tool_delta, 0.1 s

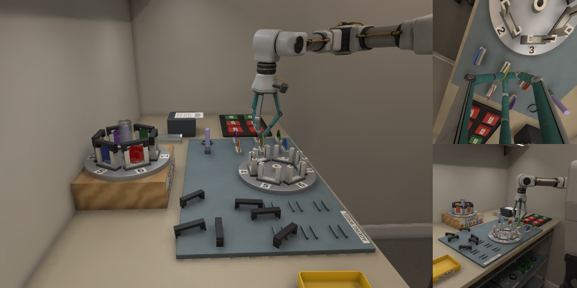R 153 337 934, -1 100 1, -100 0 -4, 0, tips 0 -6 199, 4 4 199, -4 4 199. Base. Camera 414, 0 37 93, 100 0 0

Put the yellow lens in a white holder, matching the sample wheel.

R511503459500500500528t500521491i475483486m523485487 B500500500
